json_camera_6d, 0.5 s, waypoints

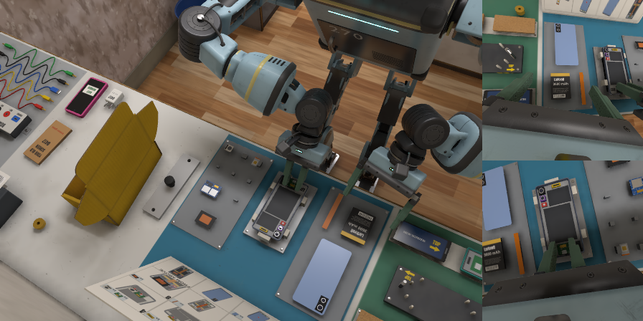R 126 54 1026, -15 81 57, -86 -39 33, 23. L 284 100 916, -35 80 48, -73 -56 40, 110. Base. Camera 1836, -11 -48 -87
{"right": {"position": [0.126, 0.054, 1.026], "rotation": [-0.489, 0.434, -0.756, -0.858, -0.393, 0.330], "gripper": 0.023}, "left": {"position": [0.284, 0.100, 0.916], "rotation": [-0.589, 0.210, -0.780, -0.728, -0.558, 0.398], "gripper": 0.110}, "base": [0.000, 0.000, 0.000]}

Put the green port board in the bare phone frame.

{"right": {"position": [0.126, 0.056, 1.032], "rotation": [-0.488, 0.435, -0.756, -0.859, -0.391, 0.329], "gripper": 0.021}, "left": {"position": [0.284, 0.100, 0.916], "rotation": [-0.589, 0.210, -0.781, -0.728, -0.558, 0.398], "gripper": 0.110}, "base": [0.000, 0.000, 0.000]}
